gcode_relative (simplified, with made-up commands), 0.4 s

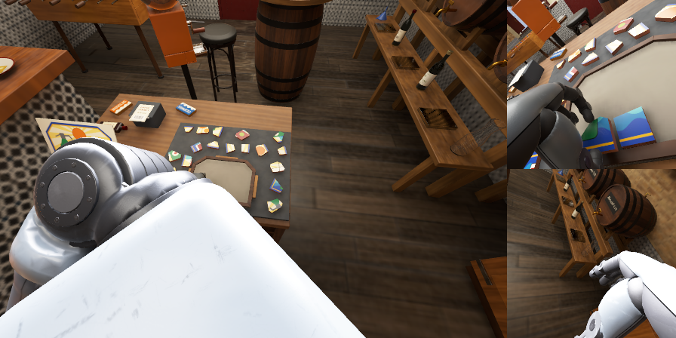R 560 -233 1346, 0 0 -100, 100 0 0, 96, tips 17 -13 122, 29 106 123, 6 107 125, -18 107 121. L 170 408 867, 2 2 -100, -50 -87 -3, 23, tips 17 -19 108, 26 -71 110, 6 -45 63, -14 -42 56. Base. Head 47 57. Camera 98 50 1514, 37 40 -84, 73 -68 0

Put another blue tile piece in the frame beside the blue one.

T2 G91 G1 X-0.2 Y-0.4 Z0.1 A0.2 B-0.1 C0.0 S7.8
